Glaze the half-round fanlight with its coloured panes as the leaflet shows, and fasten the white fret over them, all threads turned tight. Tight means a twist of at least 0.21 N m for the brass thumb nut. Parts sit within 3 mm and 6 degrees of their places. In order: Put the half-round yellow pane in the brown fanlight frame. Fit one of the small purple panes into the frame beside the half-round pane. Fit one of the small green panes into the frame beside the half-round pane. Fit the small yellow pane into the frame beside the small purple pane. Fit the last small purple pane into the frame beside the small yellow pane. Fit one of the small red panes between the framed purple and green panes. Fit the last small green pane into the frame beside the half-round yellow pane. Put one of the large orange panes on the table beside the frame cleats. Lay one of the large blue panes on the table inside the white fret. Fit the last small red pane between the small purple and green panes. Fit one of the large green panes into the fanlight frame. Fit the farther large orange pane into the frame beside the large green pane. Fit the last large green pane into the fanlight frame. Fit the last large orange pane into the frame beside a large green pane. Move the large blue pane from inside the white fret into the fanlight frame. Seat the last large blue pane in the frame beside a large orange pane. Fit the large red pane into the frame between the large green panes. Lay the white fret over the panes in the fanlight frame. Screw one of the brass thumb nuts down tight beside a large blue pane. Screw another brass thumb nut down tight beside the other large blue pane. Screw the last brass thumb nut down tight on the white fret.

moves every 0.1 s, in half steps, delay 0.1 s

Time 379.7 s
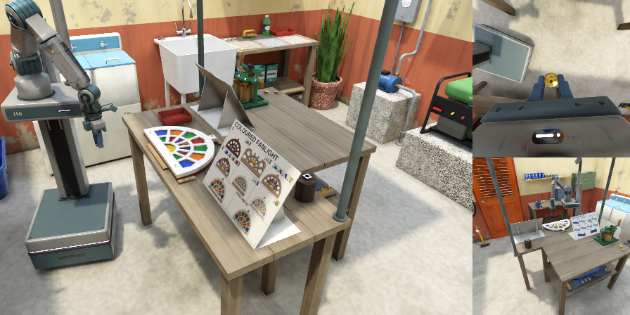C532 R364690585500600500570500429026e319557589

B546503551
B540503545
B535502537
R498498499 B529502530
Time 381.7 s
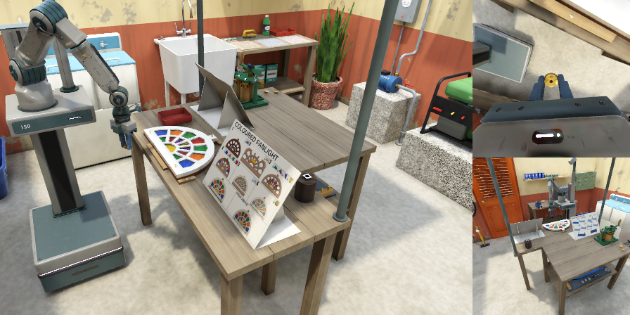C532 R391690583500600500586500449026e342559577

R570500483500460500500
R578500482500448500500
R580500482500442500500
R578500480500438500500
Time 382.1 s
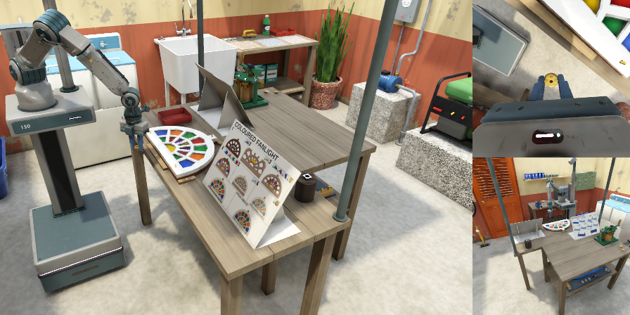C532 R405690579500600500597500477026e346569571

R576500481500438500500
R576500483500438500500
R576502483499438498500
R574504483499442498500
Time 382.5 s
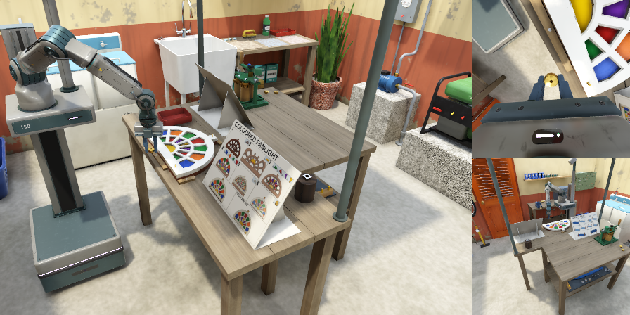C532 R419691576499600500599501515026e350578568

R571508485500450500500
R567512486500458500500
R557518489500468500500
R541524490499480498500
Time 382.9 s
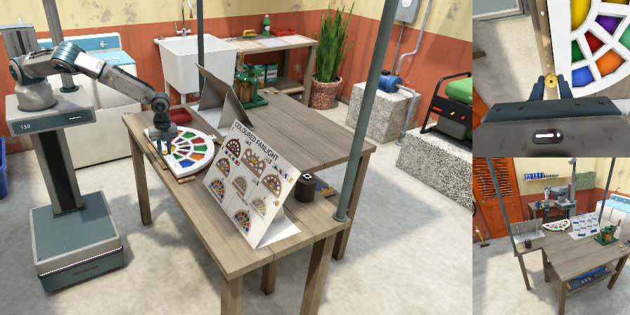C532 R434692572500600500587500550026e357591568

R527528494499488498500
R513520496
hold
R500498500
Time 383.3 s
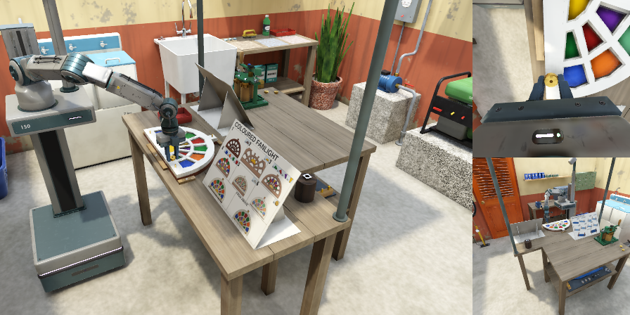C532 R440698571500600500581500558026e361600570

hold
hold
R503498497
R506498492
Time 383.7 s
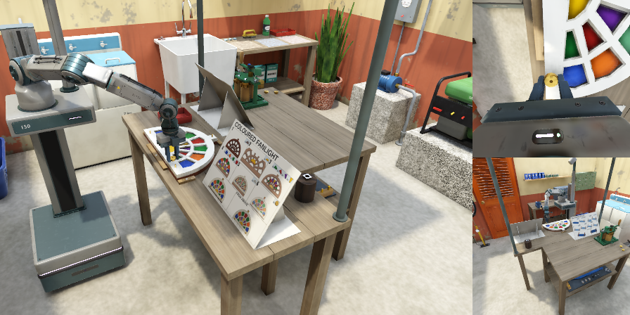C532 R441697571500600500581500558026e361600570

R507500489
R505500490
R506500492
R507498489
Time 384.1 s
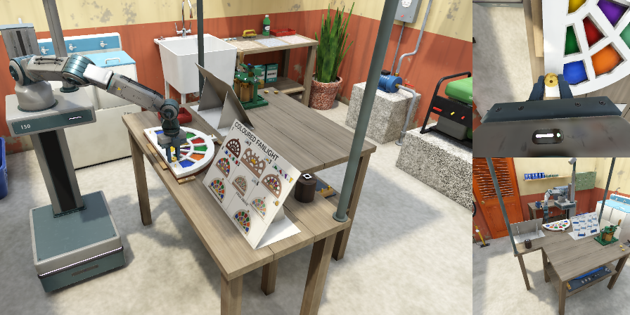C532 R442697569500600500581500558026e362602570

R507500489
R507500489
R506502492
R504504493
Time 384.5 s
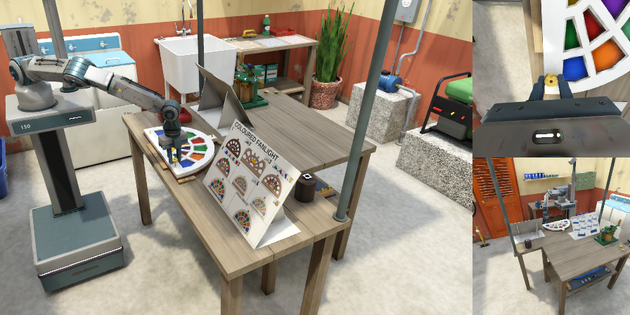C532 R444697567500600500581500558026e362604571

R501506496
R499506498
R500504500
R500506500
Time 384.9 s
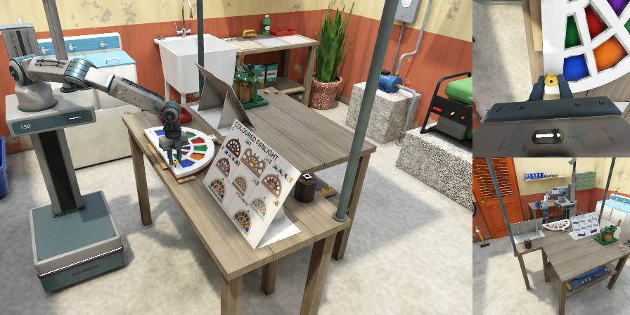C532 R444699566500600500581500558026e363605571

R500506500
R500508500
R500508500
R498510501
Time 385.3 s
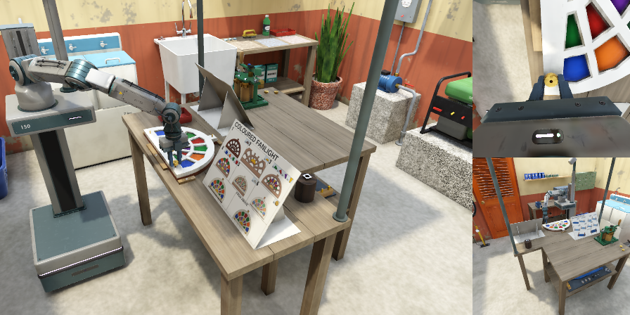C532 R444700566500600500581500558026e363606571

R498508501
R500506500
hold
hold
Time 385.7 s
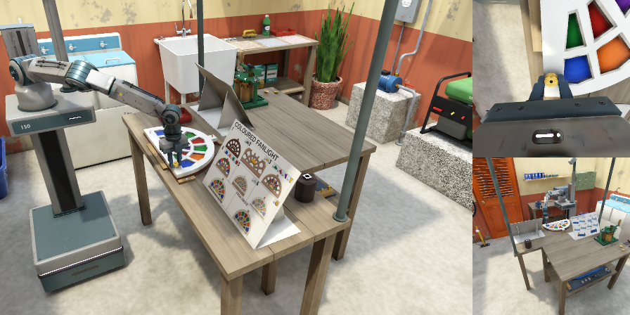C532 R444701566500600500581500558026e363607571

R500502500500548500500
R500502500500598500500
R500502500500624500500
R501502502500626500500
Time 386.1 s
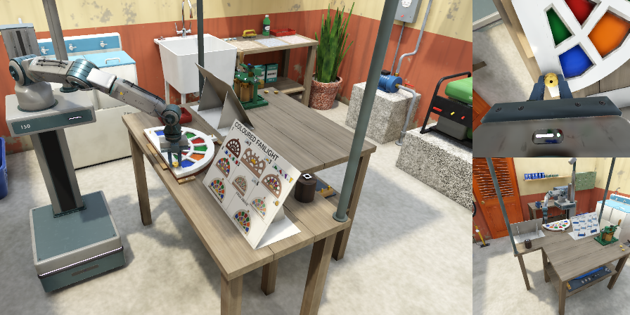C532 R444702566500600500600500508025e364606573

R501502502499626498500e506490513
R501502502499626498500
R501502504501626498500
R501502504499628498500
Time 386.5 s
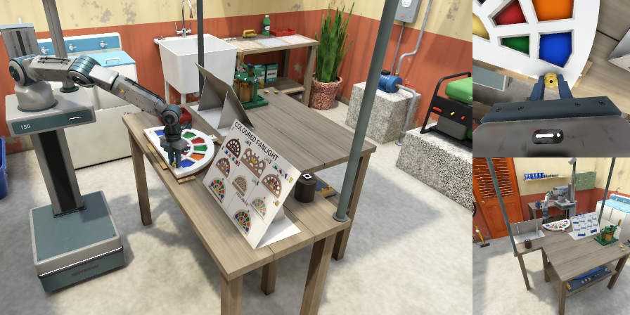C532 R443702566500600500569500428025e365603576

R501500504499626498500
R501500504499626498500
R503500503499626498500
R504500505499628498500
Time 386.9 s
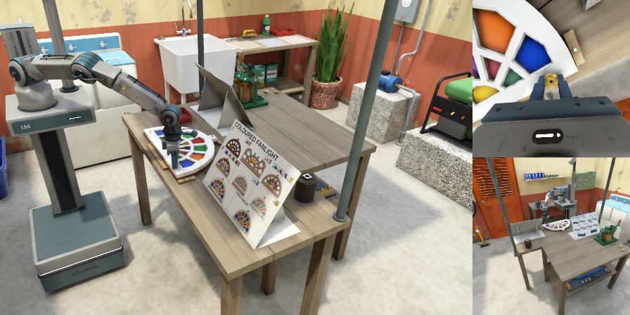C532 R443702566500600500498500400025e367601579

R504500505499626498500
R504500505499626498500
R504500505499626498500
R506500505499626498500
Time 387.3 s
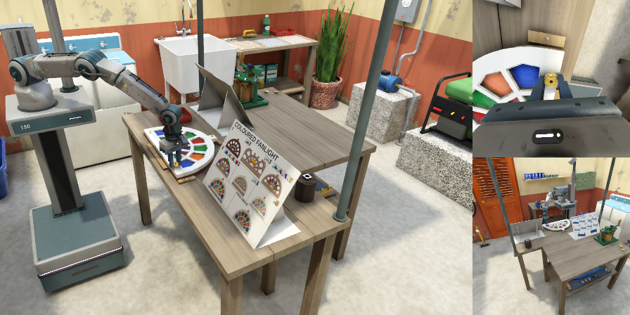C532 R443702566499600500421499438025e369600584

R506500505499626498500
R506500505499626498500
R504500505499626498500
R504500505499626498500e506498519
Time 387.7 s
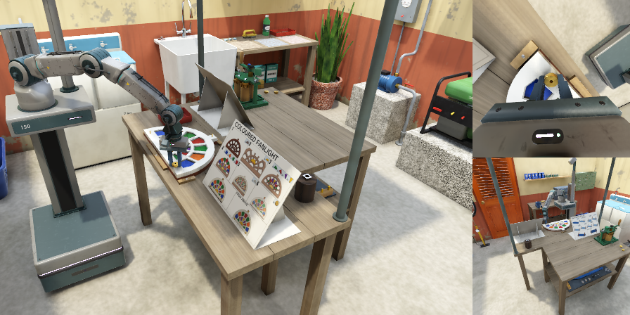C532 R443702566499600500406499533025e371600591

R504500505499626498500
R504500505501626498500
R504500505501626498500
R504500507499610498515
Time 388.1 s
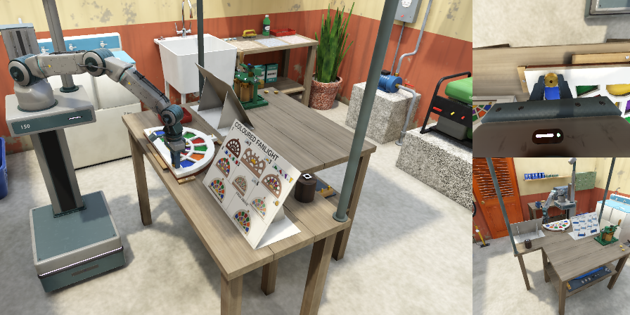C532 R444702566499600500466500594025e373600595

R504500507499528498500
R501500504499438498500
R497500497500386500500
R496498495500374500500
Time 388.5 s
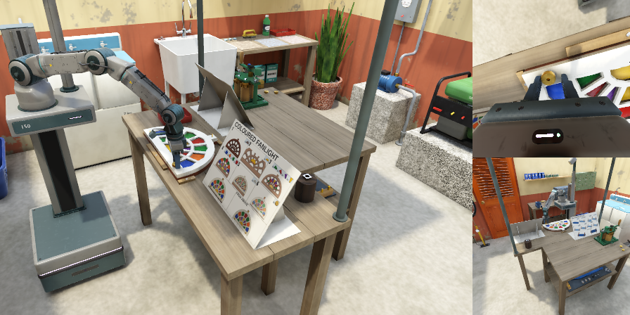C532 R444702567500600500448500586040e372600594

R499498498500374500500
R497498497500374500500
R498500499498374501500
R499500498498372501500
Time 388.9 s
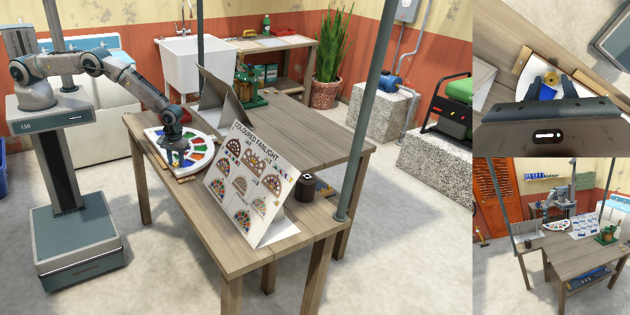C532 R444702566500600500401500514040e371599589

R500500500501374502500
R500502500501374502500
R498502501500374500500
R498500501500374500500
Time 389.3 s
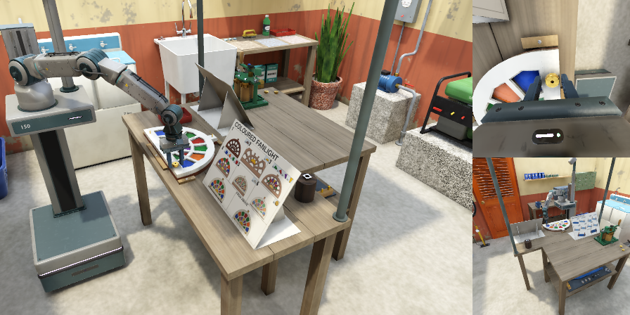C532 R444702566500600500427500431040e369600585

R499500498500374500500e489510470
R499500498499374502500
R498502499499374502500
R500498500500374500500
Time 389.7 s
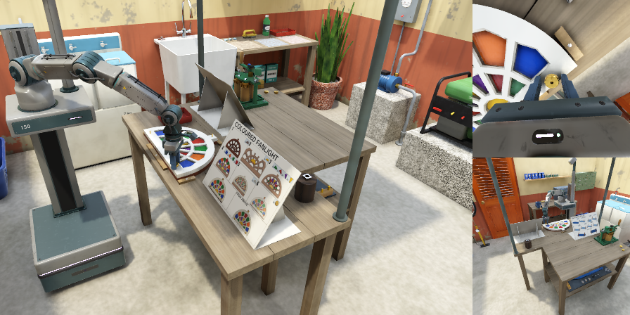C532 R444702566500600500507500400040e367602580

R500500500500374500500
R499500498500374500500
R500502500501374502500
R499500498499374502500
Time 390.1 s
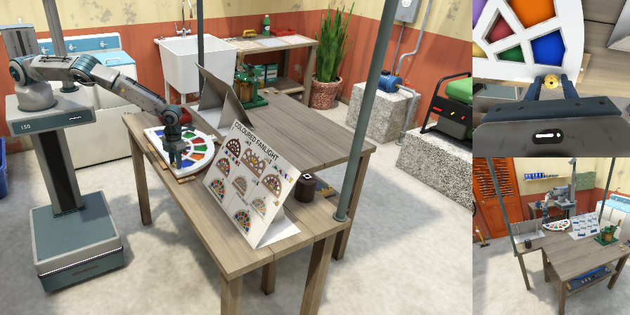C532 R444702566500600500575500434040e366603577

R499500498498372501500
R498500501500372500500
R498502501501374502500e487516479
R498500501501382502500
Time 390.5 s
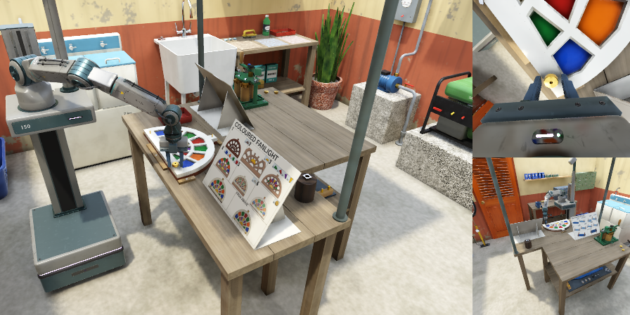C532 R444702567500600500596500528040e364607572

R499500498500424500500
R500500500500468500500
hold
hold
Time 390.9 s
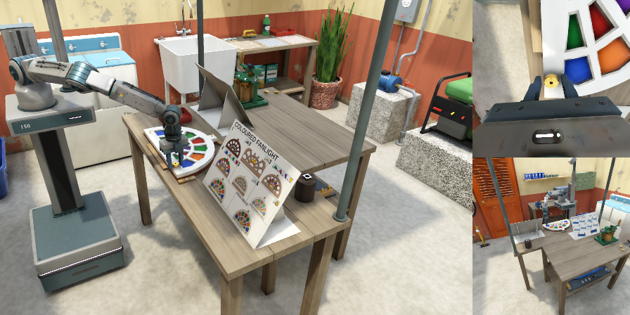C532 R444702566500600500581500559040e363608571

R498500501500550500474
R498498499499600498500
R500498500499626498500
R500498500499626498500
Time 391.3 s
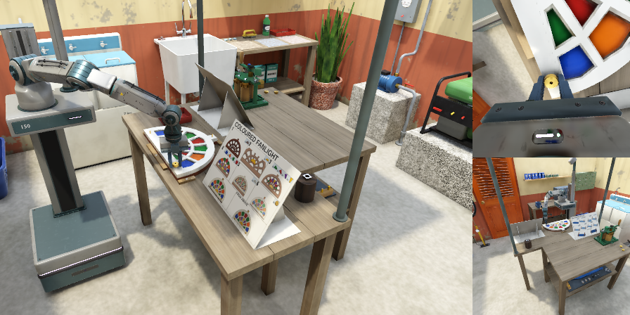C532 R444702566500600500600500508027e364606573

R500498500499626498500
R500496500499626498500
R500496500501628498500
R500496500499628498500
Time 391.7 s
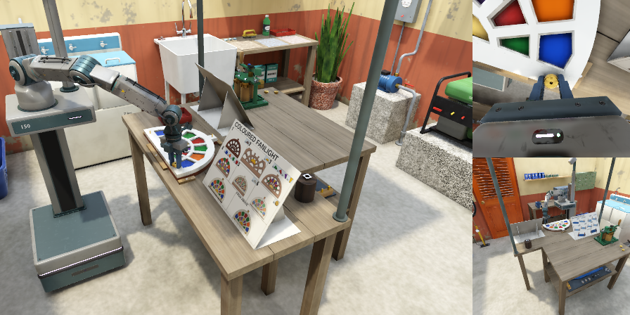C532 R444702566500600500569500428027e366603577

R500496500499626498500
R501496502500626500500e506492519
R501496502499626498500
R501496502499626498500
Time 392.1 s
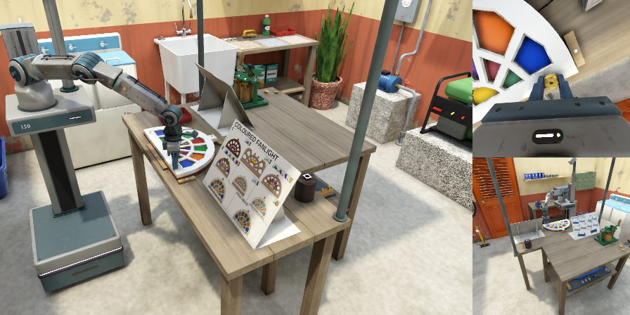C532 R444703566500600500498500400027e367602580

R501496502499626498500
R501496502500628500500
R501496502501628498500
R501496504501626498500
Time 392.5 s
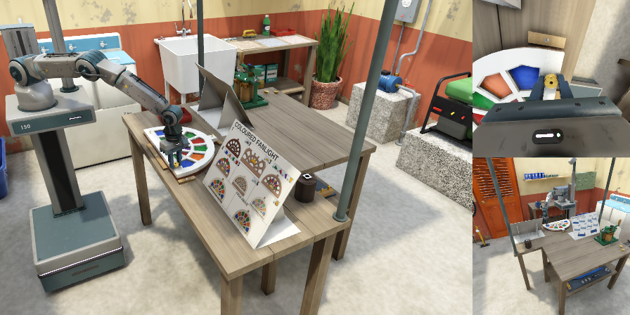C532 R443703566500600500415499448027e369600585

R501496504499626498500
R501496504500626500500
R501496504501626498500
R502496506501626498500
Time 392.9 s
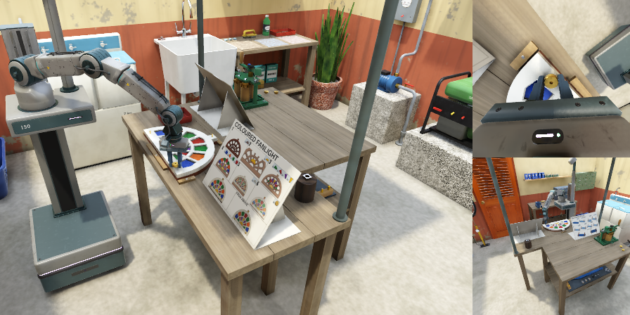C532 R443703566499600500406500533027e371600591

R502496506501626498500
R502496506500626500500e504500520
R502496506500626500500
R499496504502610499513
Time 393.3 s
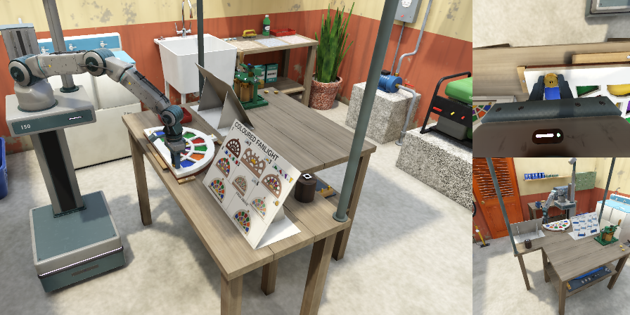C532 R444703566500600500466500594025e373600595

R497496503502528499500
R496498501500438500500
R497502497498386501500
R498502499498374501500
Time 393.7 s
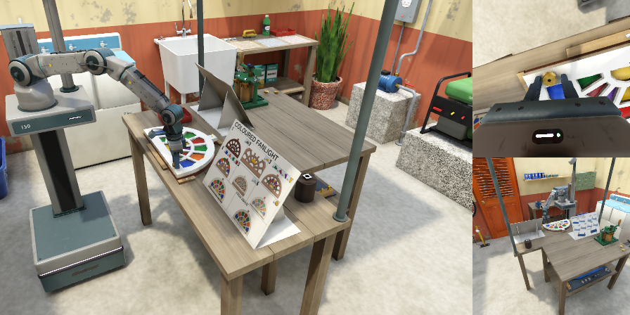C532 R444702566500600500459500591040e373600595

R497498497500372500500
R499498496500372500500
R501498496500374500500
R500500500498374501500
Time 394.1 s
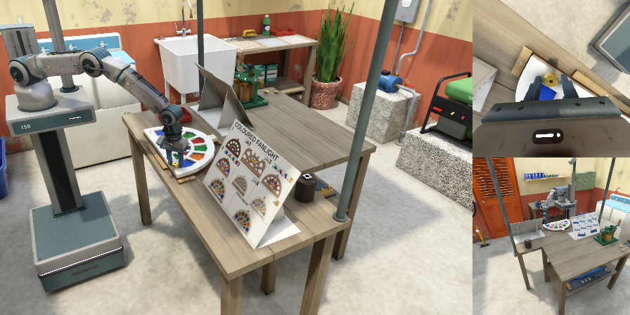C532 R444702566500600500401500514040e370599589

R498500499499374502500
R501502502501374502500
R500502500501374502500
R498502501500374500500
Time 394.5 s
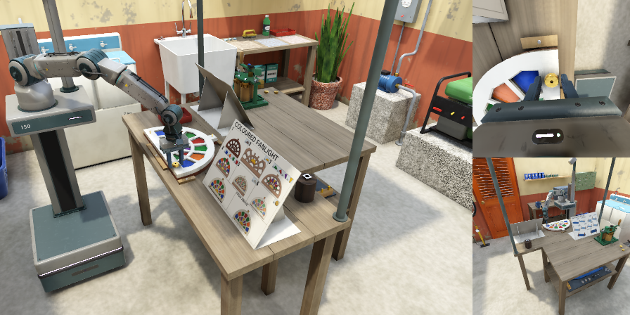C532 R444702566500600500427500432040e369600585

R498500499500374500500
R499500498501374502500
R500500500499374502500e490512476
R500500500498374501500
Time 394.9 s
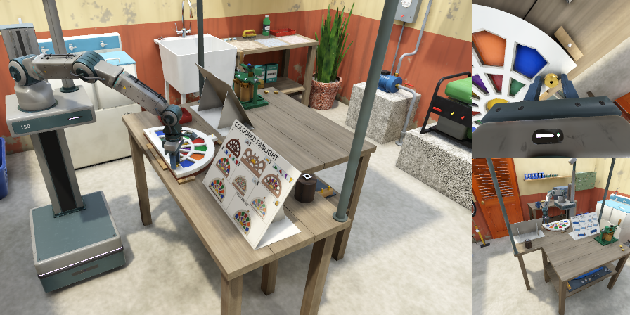C532 R444702566500600500507500400040e367602580

R498500501500374500500
R498502499501374502500
R500502500501374502500
R499500498500374500500
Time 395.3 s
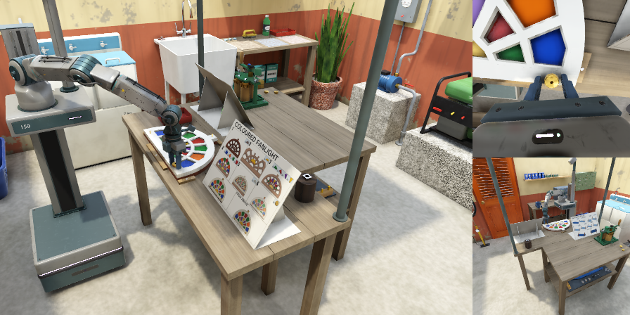C532 R444703566500600500575500434040e366604576

R498498501500374500500
R498500499500374500500
R500500500501372502500
R500500500501382502500e493520483
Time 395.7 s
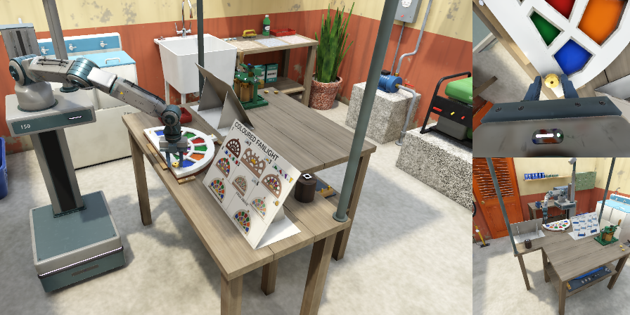C532 R444702566500600500596500528040e364606572

R500500500500424500500
R499500498500468500500
R500500500
hold
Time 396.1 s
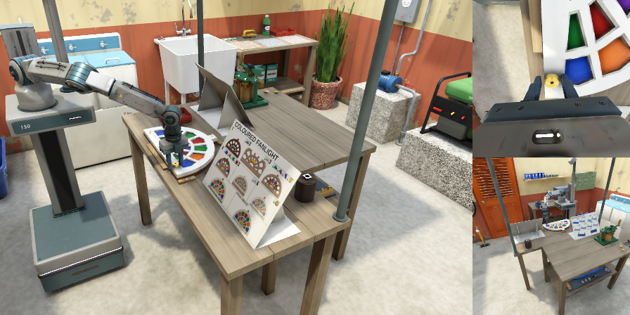C532 R444702566500600500581500559040e363608571

hold
hold
R499498498499550498474
R499496498499600498500
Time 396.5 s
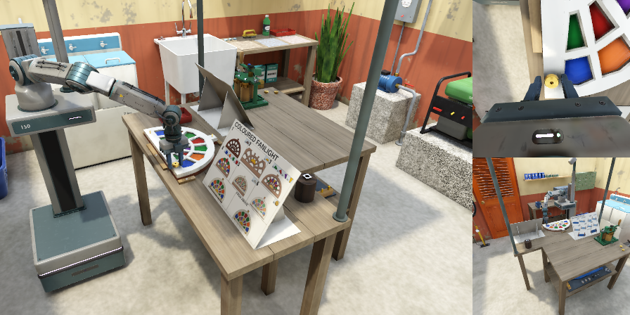C532 R444702566500600500587500550029e363608571

R500496500499624498500
R500496500500626500500
R500496500500628500500
R500496500499628498500
